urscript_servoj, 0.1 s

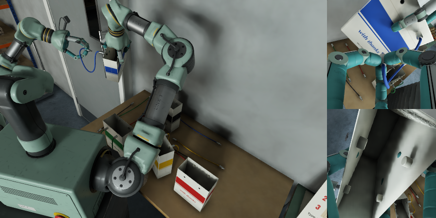R joints 127 16 -97 83 -101 92 -47, 561 2 1340, 42 20 -88, 1 -98 -22, 64, tips 0 -48 147, 31 19 146, -25 25 146. L joints 80 45 -41 90 -88 85 -89, 558 140 1341, 23 -90 -37, -49 -43 76, 6, tips 0 13 132, 8 -5 132, -10 -6 133. Torso joints 453. Base. Camera -229 -338 1801, 73 11 -68, 20 -98 6
servoj([2.2251, 0.2846, -1.6904, 1.4508, -1.7609, 1.6090, -0.8273]) # right
rq_move(140) # right
set_thumb([0.000, -0.048, 0.147]) # right
set_index([0.031, 0.019, 0.146]) # right
set_middle([-0.025, 0.025, 0.146]) # right
servoj([1.3897, 0.7818, -0.7177, 1.5730, -1.5331, 1.4837, -1.5519]) # left
rq_move(244) # left
set_thumb([0.000, 0.013, 0.132]) # left
set_index([0.008, -0.005, 0.132]) # left
set_middle([-0.010, -0.006, 0.133]) # left
set_torso([0.453])
set_base([0.000, 0.000, 0.0000])

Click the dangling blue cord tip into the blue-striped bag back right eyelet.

servoj([2.2255, 0.2855, -1.6898, 1.4515, -1.7607, 1.6088, -0.8268]) # right
rq_move(167) # right
set_thumb([0.000, -0.036, 0.145]) # right
set_index([0.031, 0.011, 0.145]) # right
set_middle([-0.027, 0.020, 0.146]) # right
servoj([1.4226, 0.6980, -0.6923, 1.5347, -1.5338, 1.4268, -1.7175]) # left
rq_move(255) # left
set_thumb([0.000, 0.000, 0.123]) # left
set_index([-0.008, 0.005, 0.117]) # left
set_middle([0.007, 0.005, 0.117]) # left
set_base([0.000, 0.000, -0.0003])
